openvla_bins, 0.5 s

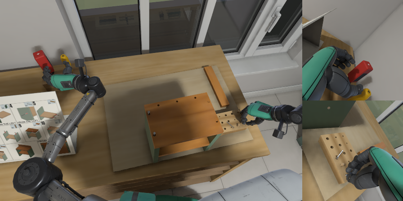R 409 91 883, -1 51 86, -74 -58 34, 0, tips 15 39 124, 24 54 125, 6 55 125, -9 40 65, -21 39 58. L -376 -135 822, -46 -62 64, 88 -40 24, 54, tips 15 -12 124, 21 -81 126, 4 -82 126, -13 -82 122, -28 -84 110. Base. Camera 880, 1 -50 -87

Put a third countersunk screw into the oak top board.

128 126 125 128 128 128 0 128 128 128 128 128 128 128 128 128 128 128 128 128 128 128 128 128 128 128 128 128 144 128 128 128 128 128 128 128 128 128 128 128 128 128 128 128 128 128 128
